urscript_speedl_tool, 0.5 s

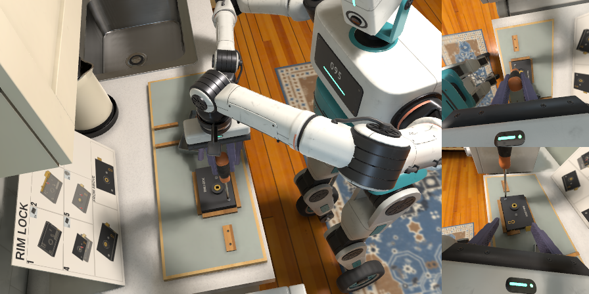R -94 950 624, -14 71 -69, -98 0 19, 90. L -72 813 510, -1 100 0, -99 -1 -16, 28. Base. Camera 1932, -8 82 57, 100 9 0

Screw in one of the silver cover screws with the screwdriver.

speedl(in_tool([0.000, 0.000, 0.000, 0.00, 0.00, 0.00]), a=5) # right
rq_move(76) # right
speedl(in_tool([0.001, -0.001, 0.019, 0.00, 0.00, -0.26]), a=5) # left
rq_move(255) # left
set_base([0.000, 0.000, 0.000])
